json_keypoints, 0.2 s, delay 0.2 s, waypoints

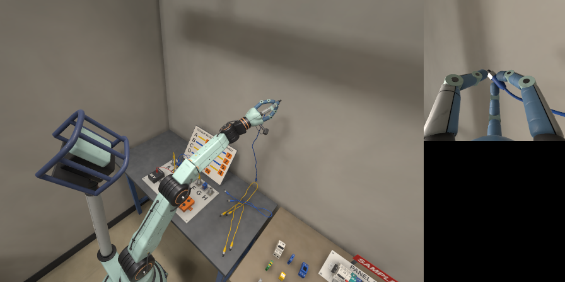R 725 -105 765, 82 -35 46, 58 55 -60, 18, tips 0 -23 146, 13 6 146, -12 8 147. Base. Camera -92 -408 1191, 60 48 -64, 67 -74 7
{"arm": {"points": [626.7, -62.2, 709.7, 713.5, -115.1, 776.3, 735.6, -93.9, 753.3], "thumb": [0.0, -22.6, 146.5], "index": [12.7, 5.9, 145.8], "middle": [-12.4, 8.2, 146.6]}, "base": [0.0, 0.0, 0.000]}

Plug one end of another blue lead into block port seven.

{"arm": {"points": [642.7, -69.1, 721.5, 731.2, -117.8, 787.4, 745.0, -105.1, 774.2], "thumb": [0.0, -22.0, 146.3], "index": [4.1, 5.2, 142.5], "middle": [-4.7, 5.4, 143.3]}, "base": [0.2, 0.3, 0.000]}
